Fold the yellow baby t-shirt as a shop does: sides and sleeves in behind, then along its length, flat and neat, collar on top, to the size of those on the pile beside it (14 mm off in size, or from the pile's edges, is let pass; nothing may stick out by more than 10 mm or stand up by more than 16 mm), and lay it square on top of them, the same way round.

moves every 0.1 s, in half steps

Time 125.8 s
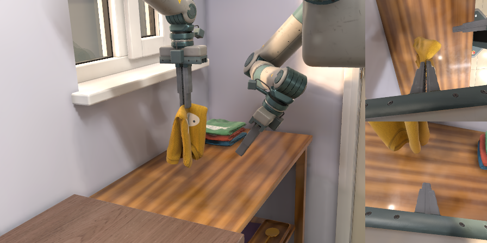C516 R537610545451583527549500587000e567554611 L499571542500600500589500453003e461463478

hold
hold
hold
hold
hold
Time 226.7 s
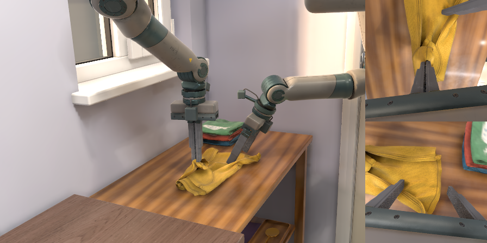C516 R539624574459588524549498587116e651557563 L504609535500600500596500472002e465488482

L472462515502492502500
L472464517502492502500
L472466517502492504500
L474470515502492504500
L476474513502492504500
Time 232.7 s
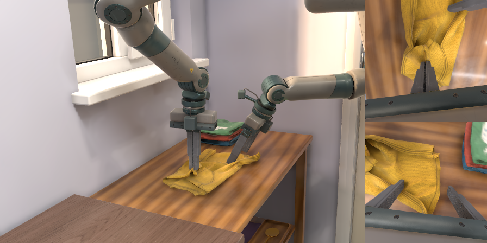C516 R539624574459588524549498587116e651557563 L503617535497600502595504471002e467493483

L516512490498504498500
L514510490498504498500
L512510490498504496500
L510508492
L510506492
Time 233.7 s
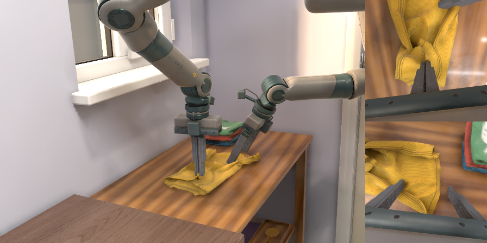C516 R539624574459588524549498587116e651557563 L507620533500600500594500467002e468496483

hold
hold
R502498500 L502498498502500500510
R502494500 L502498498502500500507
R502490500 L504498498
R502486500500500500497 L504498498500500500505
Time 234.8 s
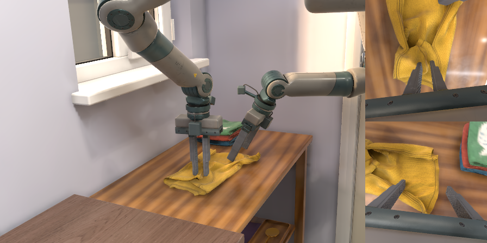C516 R539620574460588524549499587110e651557563 L507620533500600500594500467021e468496483

R500480498496500498493
R498480500 L502494498
R496478500496500496485 L500488498500500500504
R490478502496500494500e474506517 L498478498
R486478506496500492484e463508519 L496470498
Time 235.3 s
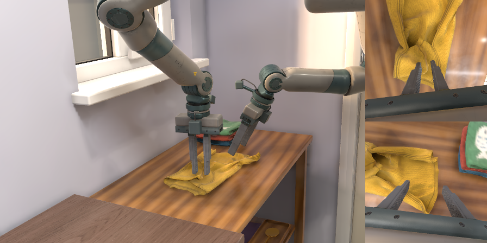C516 R539616574461590522549500587088e649557565 L507619533500600500594500467025e468495483

R480480507496500490500e453510521 L494466498500498500500
R478484509494500490488 L492468498
R476488509494500490500 L490478500500496500500
R476494511494500490489 L484486502500496500496
R476498509494500490500 L476494501500494500500
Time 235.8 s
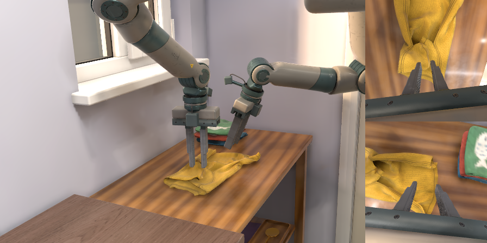C516 R534613577468593518549500587049e640559569 L505613533500600500595500469021e466491481

R474502511494500490491 L466498503500494500496
R472504511494500490500 L458498503500494500500
R472504511494500490493 L454498505500494500496
R474504511494502490500 L456498505500494500500
R478504509494500492496 L460498505500494500500
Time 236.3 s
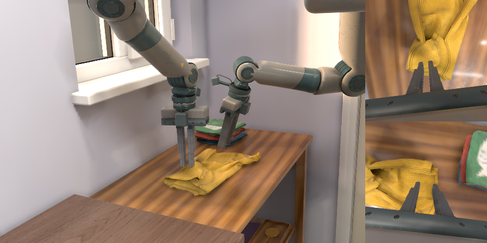C516 R528614579475596514549500587033e630560571 L497613534500600500596500473013e464489479

R484506508496500492500 L468498503
R488508506496500494500 L474500501
R492512504496500494500 L484508500500498502500
R494516502496500494497 L488518500500498502497
R498520500 L494528500
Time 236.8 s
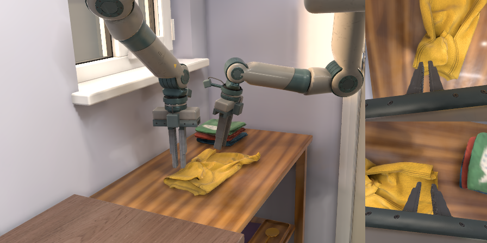C516 R525616581479597512549500587026e623561572 L492614534500600500597500475012e464489479

R500522500498500496500 L496532500
R500522500 L498530500
R500518500 L500526498
R500516500 L500520500
R500514500 L502518498
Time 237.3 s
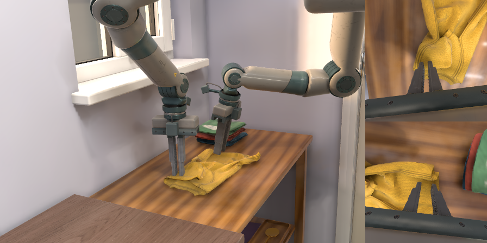C516 R525621581482598510549500587026e622561572 L491621535500600499597500476010e466494479

R502514498 L502514498
R502512498 L500512498
R502510498 L500510500
R502508498 L500510500
R502508498 L502508498
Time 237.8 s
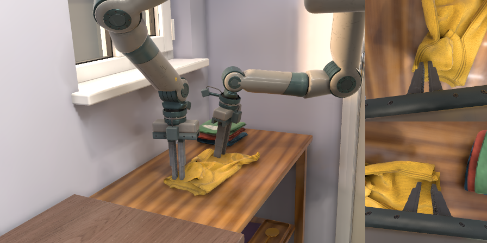C516 R525624581482598510549500587026e622561572 L491624535500600499597500476010e467496480

R500506498 L502506498
R500504498
hold
hold
R502502500 L500500498
L500500496
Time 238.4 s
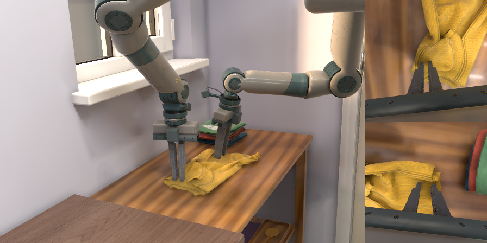C516 R525625581482598511549500587026e622561572 L491624535500600500597500476010e467497480

R504502502 L498500494
R504502504 L498500492
R506502504 L498500490
R508502506 L498498490
R508502506 L498498488
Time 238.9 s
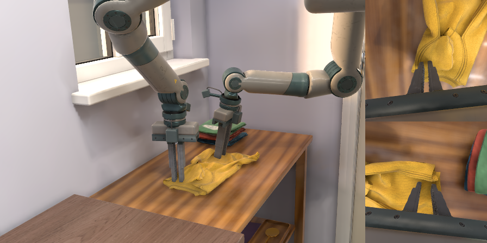C516 R525624581481598510549500587026e623561572 L490624533500600500597500476010e467497479

R508502506 L496498488
R508502506 L498500488
R510502506 L498500490
R510502506 L498500490
R510502506 L498500490
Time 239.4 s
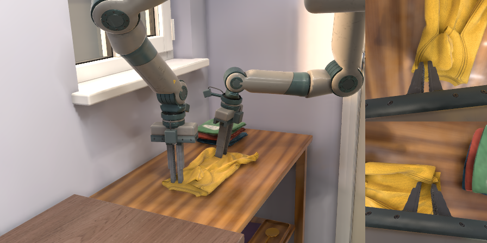C516 R526624583481598510549500587026e624560573 L489624531500600500597500476010e466496477

R508502506 L498498490
R508502506 L498498490
L498500492
R506502504 L498500492
hold
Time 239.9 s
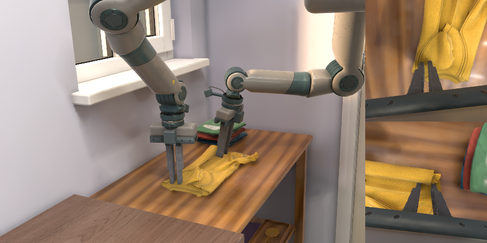C516 R527624584481598510549500587026e625560573 L489624530500600500597500476010e465496476

hold
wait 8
R504492500500496498500 L500496500
R504482500502490496500 L500494500
R502474500502486496500 L500490500
R500470500502484496500 L502488498500500500504
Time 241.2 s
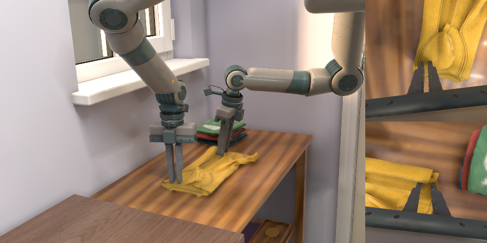C516 R527623584482598510546499589026e624560575 L489624530500600500597500476010e465496476

R500470500502482496500 L502484498
R500470500502482496500 L502482498502502500497
R498472498502480496500 L502482498
R500476500502480496500 L504482498
R500480500502478496500 L504482498
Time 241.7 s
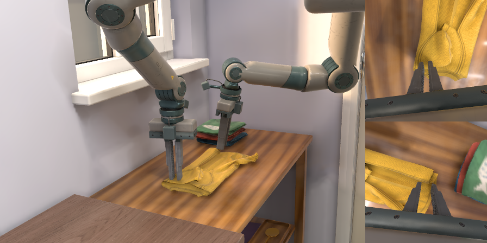C516 R527617584484598510534497594026e623558580 L489621530500600500597500475011e464493475

R500484500502478494500 L504482498
R498486498500478494500 L504482498500502500500
R498486500500478494500 L504482498500502500504
R500488500502476494500 L504482498
R500488500502474496500 L506482498500502500500
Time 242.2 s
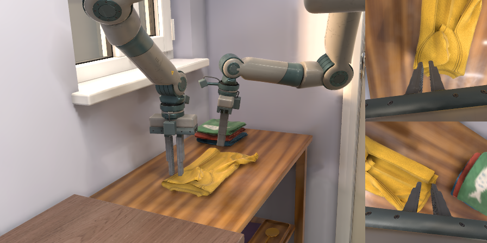C516 R527614584486599508517494598026e620557585 L489617530500600500597500474015e463491474

R500488500502474496500 L506484498
R500488500500472496503 L508484498500504500500
R498488502502472494500 L510484498
R498488502502472494500 L512484500500504500504
R498490500502470494500 L512484500500504500500
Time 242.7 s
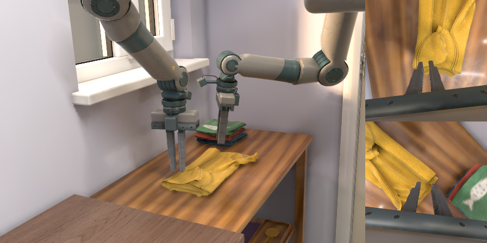C516 R526612585488599507497493600029e618554591 L491614530500600500596500472019e462489474

R498490500500470494500 L514484500500504500500
R500490500500468494500 L516484500500506500500
R500490502500468494500 L518486501500506500503
R498490502500468494500 L518488501500506500500
R498492502500466494500 L518488501500506500500
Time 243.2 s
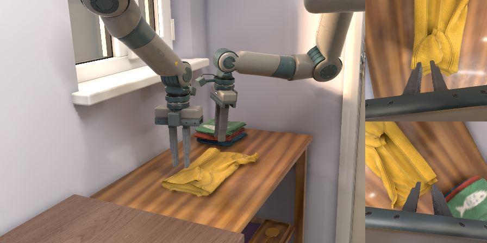C516 R526611585491599505475493596029e615552596 L494612530500600500595500468022e462487476

R498490502500466494500 L518488501500506500500
R498492502500464496500 L518488501500506500503
R498492502500464496500 L520490501500506500500
R498492500500464494500 L520490503500506500500
R498494502500462494500 L520492503500506500500
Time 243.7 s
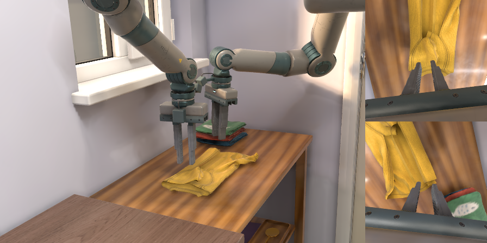C516 R525609586493600504453494588029e612548602 L497610530500600500594500465025e462486477

R498494502500462494500 L520492503500506500503
R498494502500460494500 L518494501
R496494502498460496503 L518494501500504500500
R496494502498458496500 L516496500500504500500
R496496502498458496500 L516496500500504500500
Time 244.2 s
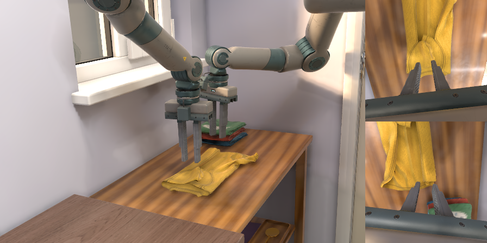C516 R524608587497600502430496572032e609544607 L501609531500600500592500461028e463486479

R496496502498458494500 L514496500500504500500
R498498502498458494500 L512496498500504500500
R498496502498470496500
hold
hold
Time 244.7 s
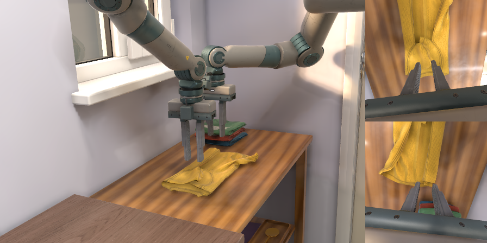C516 R523608587500600500413500549032e605541611 L503608532500600500591500459028e463486480

hold
hold
Re500510486
Re505528464
Re508544438
Re508552424
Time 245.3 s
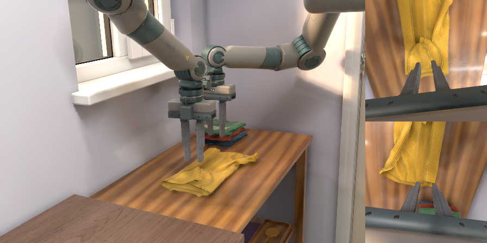C516 R523608587500600500413500549032e606545607 L503608532500600500591500459028e463486480

Re506552416
R502500498502500500500e502548412
Re499546410
Re493542408
Re490536412
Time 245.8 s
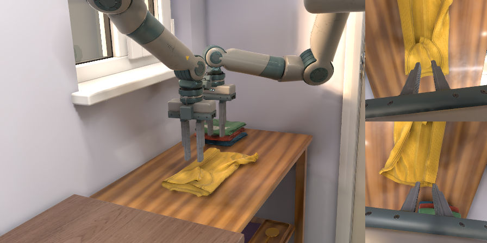C516 R523608587500600499413500549032e608555589 L503608531500600500591500459028e463486480

hold
R502498498
hold
L502500500
hold
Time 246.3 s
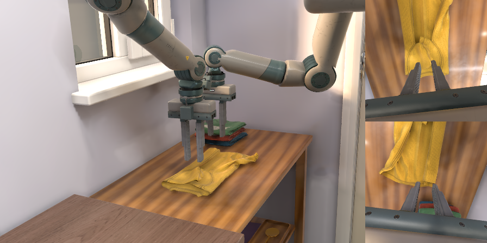C516 R524608587500600500413500549032e607557582 L503608531500600500591500459028e463486480

hold
hold
R500502496 L502502498500492500500
R500506494 L504506498500484500500
R500510492 L506510500500474500500
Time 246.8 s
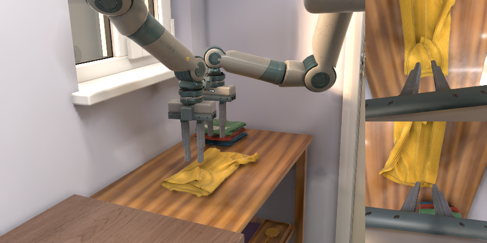C516 R523609587500600500413500549032e607557582 L503609532500600500593500464028e463487480

R502514490 L508514500500470500500
R502518490 L510518502500466500500
R502522490e498504486 L510522500500466500500
R500524492 L508524500500470500500
R500526492 L508526500500476500500
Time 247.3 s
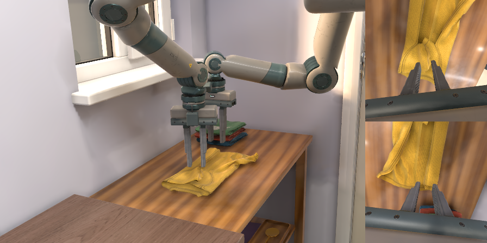C516 R523613585500600500413500549032e608558580 L504613532500600500599500486028e465493479

R500528494 L506528500502482500500
R500528494 L508530500502488500500
R500528496 L506528500
R502528496 L506528500500496500500
R502528498 L504526498500496500500
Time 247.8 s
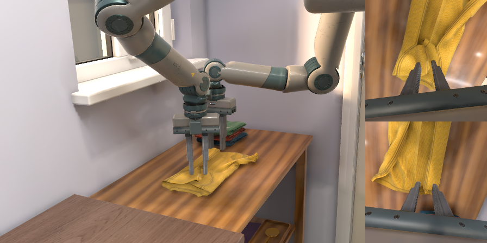C516 R523619585500600500413500549032e608559578 L506619532500600500600500493028e467498478

R502526498 L502524498
R502522498 L502520498
R500518498 L502518498
hold
R500504498500500500497
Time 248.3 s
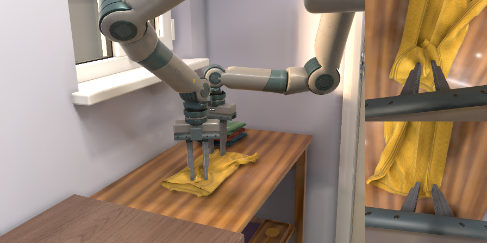C516 R523624585500600500413500549032e608559578 L506623532501600500600499494028e469502478

R502500498500500500496
hold
R502498498500500500503
hold
hold
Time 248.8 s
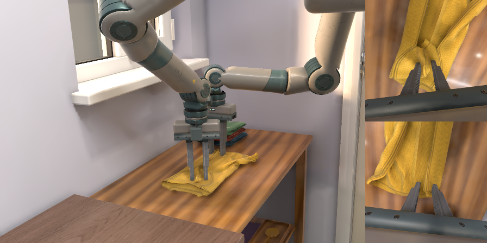C516 R523624584500600500413500549031e608559578 L506624532500600500600500494028e469502478

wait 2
R500500500
R500500500500500500496 L502498498500500500497
R498498500 L504498498500500500496
R498498500500500500494 L504498498500500500497
R498498500
R498500502500500500497 L506498498500500500497
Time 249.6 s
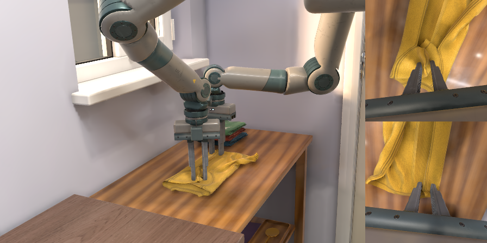C516 R523624585500600500413500549023e608559578 L506623532500600500600500494022e469502478

hold
R498498500500500500496 L506498498500500500496
R498498500
R498498500500500500497 L504500498500500500497
L504500498
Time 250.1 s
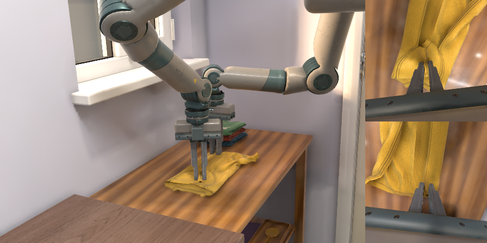C516 R522624585500600500413500549013e607559578 L507623532500600500600500494012e469502479

R498498500500500500496 L506500498500500500497
R498498502
L506498498
hold
hold
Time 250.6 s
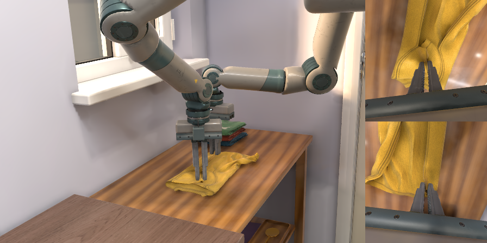C516 R522624585500600500413500549009e607558578 L507623532500600500600500494009e469502479

hold
R500498498502500500497 L502500498500500500497
hold
hold
R500500500500500500504 L500498498500500500503
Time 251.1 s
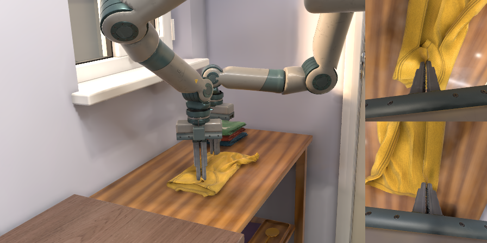C516 R522624585500600501413500549004e607558578 L508623532500600500600500494004e469502479

R502500500500500502495 L500498498500500500495
hold
R502498498
L502500500
hold
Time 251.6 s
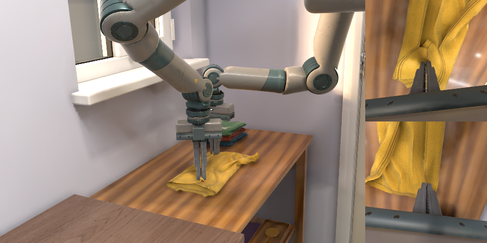C516 R522624585499600501413499549003e607558578 L507623532500600500600500494003e469502479

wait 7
R502500500
hold
hold
hold
hold
hold
hold
R502496502 L500496498
R504494502 L500494498
R504490506 L500490500
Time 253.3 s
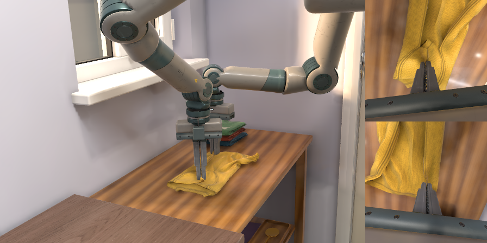C516 R522624586499600501413499549003e607558578 L507623532500600500600500494003e469502479

R504488506 L502488500500502502500
R504484508 L500484500
R504482508 L500484500
R506480510 L500482500500502500500e494482508
R506480510 L500482500
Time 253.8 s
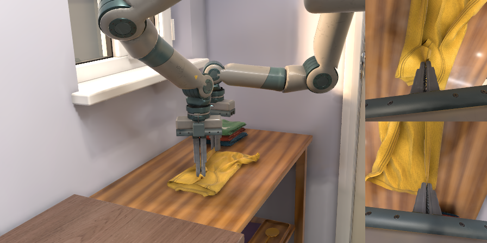C516 R522621587499600501413499549003e608558580 L507621533500600500600500493003e468500479

R506482510 L502480502
R506482510 L500482502500502500500
R506482510 L500482502
R504484508 L500484500500504500500
R504486506500500498500 L502486498
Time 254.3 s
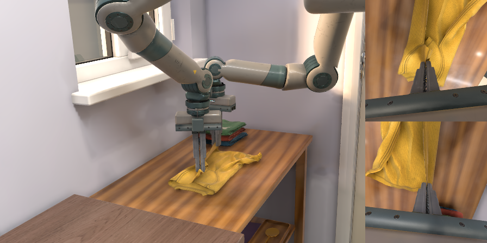C516 R523617590499600501413499549003e609558582 L507617533500600500600500492003e467497480

R504490504 L502488498
R502492504
hold
hold
R502498498
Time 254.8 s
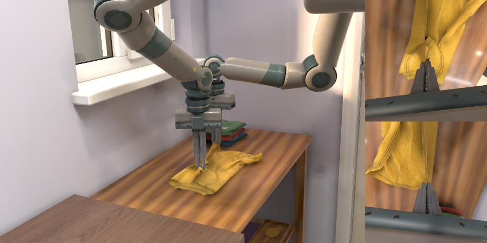C516 R524616591500600500413500549003e608557583 L507616533500600500600500491003e467496480

hold
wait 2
R502500498502500504500 L502500498500500506500
R502502498506500510500 L502502498502500510500
R504504498508500516500e534506485 L504504498501500518500
R504506498511500520500 L504506498503502522500e518530507
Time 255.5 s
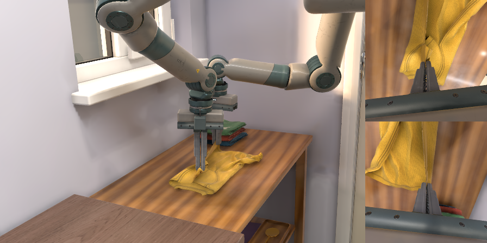C516 R524617591495600503413494549003e611558582 L507616533494600500599506491003e468497481

R506508498513500522500 L506506498503502526500e524546503
R504508498515500526500 L506508496503502530500
R504510498517500528500 L504508496505502534500
R506510498517500530500 L504510496505502536500
R506510498517500530500 L506510496505504536500
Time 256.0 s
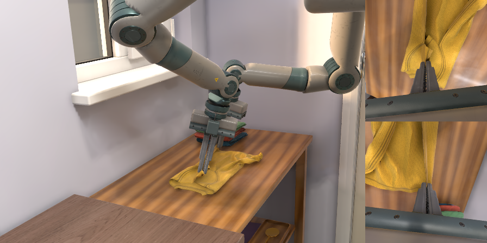C516 R524619591478597513416475548003e624559578 L508618533475597503596525490003e473505484

R506510498517500530500 L506510498503504536500
R504510498517500530500 L506510498503506534500
R504510496517500528500 L504508498503504534500
R504508496515500526500 L504506498503504532500
R504506496513500524500 L504506498503504528500
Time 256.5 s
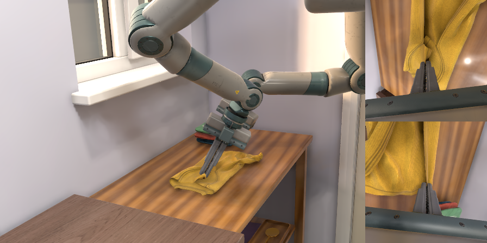C516 R525621590458588524424452543002e638559572 L509620533451587507586549488003e482512492

R504506498511500520500 L504506498503504524500
R502504498510500516500 L502504496501504518500
R502502498508500510500 L502502498502504512500
R500500498504500506500 L500500496
hold
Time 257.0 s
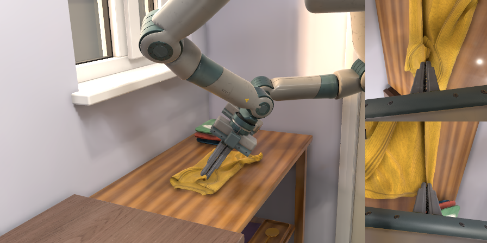C516 R526622590450582528429443540003e644558568 L509621533443581509580558486003e488516496

hold
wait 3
R500496498 L498496498
R498494500502500500510 L496496498500500500510
R494492502502500500507 L494494500500500500506
R494492502500500500506 L494494500500500500508
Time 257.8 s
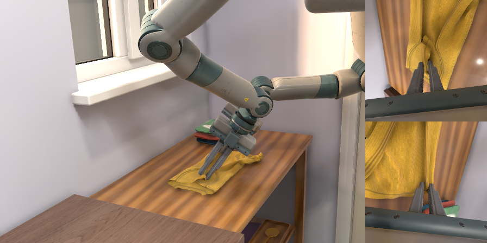C516 R526622591450582529429443540013e644558569 L509621533443581509580558486013e487516496

R494494502 L494494500
R496494500500500500505 L494494498500500500507
R496494500
R498496498 L500496498
R504496496 L508498498
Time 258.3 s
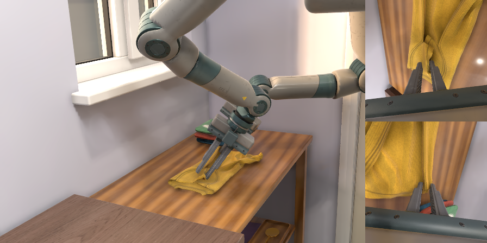C516 R524621591450582528429443540019e643558569 L508620533443582509580558486020e486515495

R512498492 L514498496
R518498491 L522498497
R518498489 L524496495
R518496487 L524496497e510512500
R518496487 L522496495
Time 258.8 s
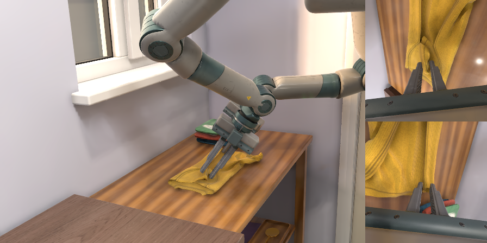C516 R527621590450582529429443540019e645558568 L511620533443582509580558486020e488516496

R518496489 L522496497
R518496489 L520496497
R516494488 L522496497
R516492488 L520496497
R518490489 L520494495
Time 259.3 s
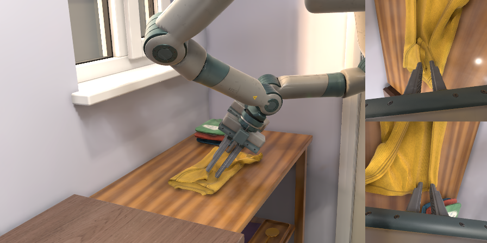C516 R531620588450582529429443540019e649557567 L516619532443582509580558486020e490518497

R520488487e518496489 L518492495
R520484487498500498500e516496490 L518488495500498498500
R522478485496500496503e512498496 L516482494500498494500
R522468485494500490500 L514472494500496486500
R526460485492500486500 L512462494501496480500
